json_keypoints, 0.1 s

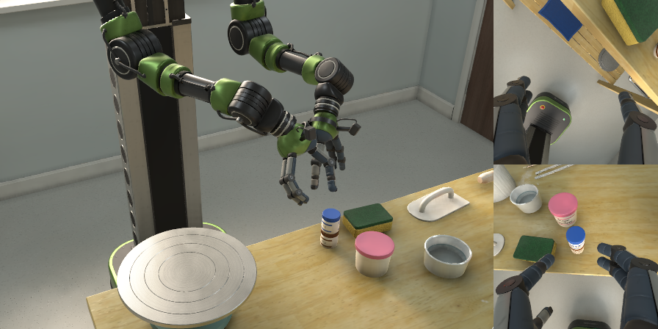R 695 115 107, 68 8 -73, 12 -99 0, 64, tips 0 -41 146, 12 40 146, -12 40 146. L 567 227 44, 27 -4 -96, 55 -81 19, 126, tips 0 75 145, 12 -74 147, -12 -74 147. Camera 1533 -443 809, -76 36 -54, 43 90 -1
{"right": {"points": [614.3, 104.8, 195.0, 690.2, 156.5, 107.1, 700.5, 73.3, 107.0], "thumb": [0.0, -41.0, 145.7], "index": [11.5, 39.9, 146.1], "middle": [-11.5, 39.9, 146.1]}, "left": {"points": [534.6, 232.2, 159.1, 606.8, 167.6, 57.4, 526.2, 286.3, 29.7], "thumb": [0.0, 75.2, 145.4], "index": [11.5, -74.1, 146.5], "middle": [-11.5, -74.1, 146.5]}}

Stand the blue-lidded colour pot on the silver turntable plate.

{"right": {"points": [625.8, 103.7, 196.2, 702.2, 151.9, 108.3, 711.7, 75.6, 108.3], "thumb": [0.0, -37.5, 145.2], "index": [11.5, 37.4, 147.1], "middle": [-11.5, 37.4, 147.1]}, "left": {"points": [534.6, 232.1, 159.0, 606.9, 167.6, 57.3, 526.4, 286.3, 29.6]}}
